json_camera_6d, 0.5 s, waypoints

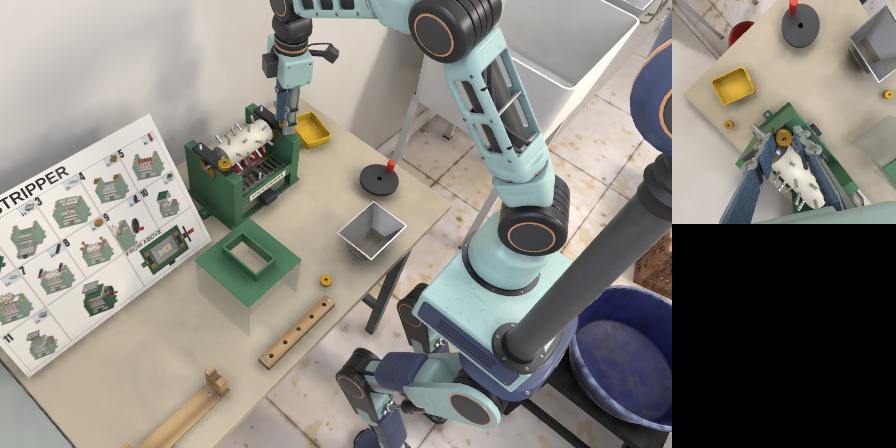R -109 -226 1158, -13 59 80, 41 76 -50, 33. Base. Camera 1749, 13 -59 -80
{"arm": {"position": [-0.109, -0.226, 1.158], "rotation": [0.903, -0.260, 0.341, 0.408, 0.763, -0.501], "gripper": 0.033}, "base": [0.000, 0.000, 0.000]}

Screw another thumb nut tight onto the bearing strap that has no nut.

{"arm": {"position": [-0.109, -0.226, 1.158], "rotation": [0.070, -0.797, 0.599, 0.989, 0.134, 0.063], "gripper": 0.033}, "base": [0.000, 0.000, 0.000]}
